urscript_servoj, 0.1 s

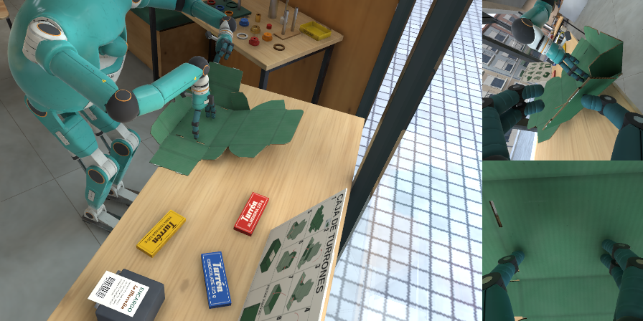R joints 96 41 -67 96 72 -89 -14, 520 -41 19, 11 1 -99, 2 100 1, 111, tips 0 -65 145, 12 63 147, -12 63 146. L joints 33 70 -10 106 142 -51 -53, 483 191 138, 22 -95 -20, -44 8 -90, 47, tips 0 33 130, 12 -31 131, -12 -31 131. Torso joints 395. Base. Camera 932 -1086 959, -17 69 -70, 94 33 10
servoj([1.6698, 0.7099, -1.1631, 1.6747, 1.2637, -1.5608, -0.2511]) # right
rq_move(30) # right
set_thumb([0.000, -0.065, 0.145]) # right
set_index([0.012, 0.063, 0.147]) # right
set_middle([-0.012, 0.063, 0.146]) # right
servoj([0.5680, 1.2227, -0.1792, 1.8493, 2.4721, -0.8848, -0.9263]) # left
rq_move(160) # left
set_thumb([0.000, 0.033, 0.130]) # left
set_index([0.012, -0.031, 0.131]) # left
set_middle([-0.012, -0.031, 0.131]) # left
set_torso([0.395])
set_base([0.000, 0.000, 0.0000])

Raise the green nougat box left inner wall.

servoj([1.6619, 0.6974, -1.1846, 1.6666, 1.2501, -1.5632, -0.2471]) # right
rq_move(60) # right
set_thumb([0.000, -0.060, 0.147]) # right
set_index([0.012, 0.054, 0.149]) # right
set_middle([-0.012, 0.063, 0.147]) # right
servoj([0.6427, 1.1576, -0.1922, 1.8708, 2.4286, -0.8810, -0.9761]) # left
rq_move(163) # left
set_thumb([0.000, 0.032, 0.130]) # left
set_index([0.012, -0.032, 0.131]) # left
set_middle([-0.012, -0.032, 0.131]) # left
set_base([0.000, 0.000, 0.0001])
